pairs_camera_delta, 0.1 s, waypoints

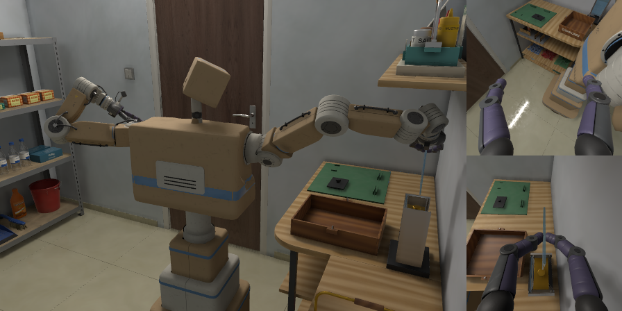R 630 -19 1208, 39 34 86, 88 13 -45, 0, tips 0 -7 145, 0 7 146. L -413 -139 1629, 81 54 25, 13 25 -96, 126, tips 0 75 146, 0 -74 147. Base. Camera 1554, -1 -95 -33

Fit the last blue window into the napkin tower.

R: position x=-5 y=+9 z=-21 rotation rx=-0.4 ry=+0.0 rz=+0.1 thumb thumb_x=+0 thumb_y=+23 thumb_z=-14 index index_x=+0 index_y=-35 index_z=-24 | L: position x=+0 y=+1 z=-1 | base forward=-1 left=+0 turn_left=+0.0
